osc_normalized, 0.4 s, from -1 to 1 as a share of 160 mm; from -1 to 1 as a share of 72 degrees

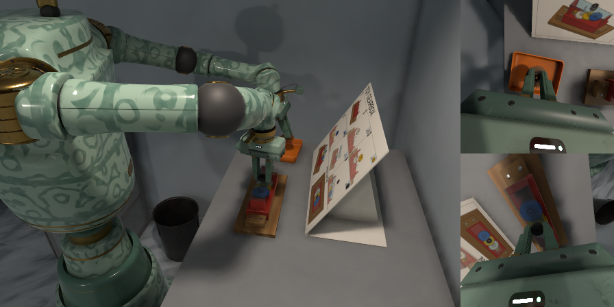R 504 -20 94, 0 0 -100, -82 57 0, 23. L 647 238 81, 32 -17 -93, -51 -86 -1, 12. Base. Camera 349 -767 623, 8 86 -51, 99 -12 -6

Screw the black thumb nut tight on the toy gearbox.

[0.004, 0.000, -0.001, -0.008, 0.001, -0.663, 1.00, 0.000, 0.000, 0.000, 0.000, 0.000, 0.000, 1.00, 0.000, 0.000, 0.000]
